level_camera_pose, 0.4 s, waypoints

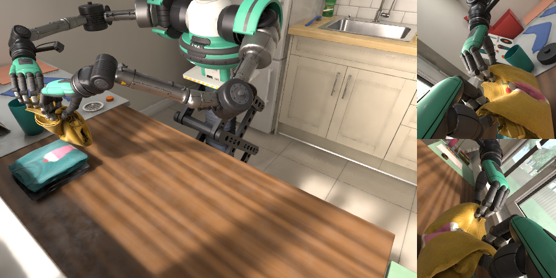R -491 367 704, 9 92 -39, 54 -37 -75, 3, tips 19 42 123, 23 61 126, 4 59 126, -13 52 121, -28 54 109. L -395 367 635, -40 92 1, 85 37 -37, 0, tips 15 -44 122, 20 -60 126, 4 -56 125, -13 -51 122, -28 -53 109. Base. Camera 563, 0 58 82, 100 0 0
R377592426509592461554463425003t500500500i500500500m500500500r500500500l500500500 L401592409460592501585537463000t500500500i500500500m500500500r500500500l500500500 B500500500

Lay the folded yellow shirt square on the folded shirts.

R366610413495591459549466420000t501525487i497479492m500490496l500501500 L390610395460591487589534468000t503477489i500520492m501508496l500499500
